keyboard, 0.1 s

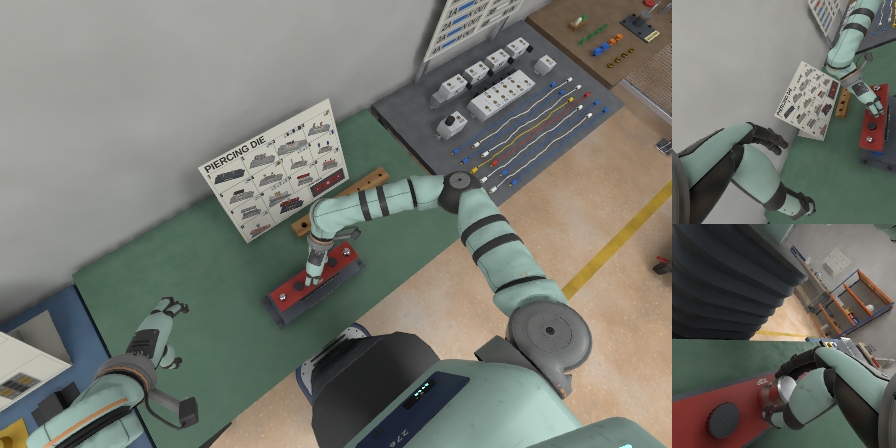R 15 844 182, 1 100 -1, -35 -1 -94, 36, tips 13 15 104, 21 63 106, 5 65 106. L -210 554 13, 0 100 0, 12 0 -99, 66, tips 12 0 104, 20 -79 105, 5 -79 105. Base. Camera 1844, 8 93 36, 100 -8 0

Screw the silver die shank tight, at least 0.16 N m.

R> q1 z2 index -1 -1 0 L> x1
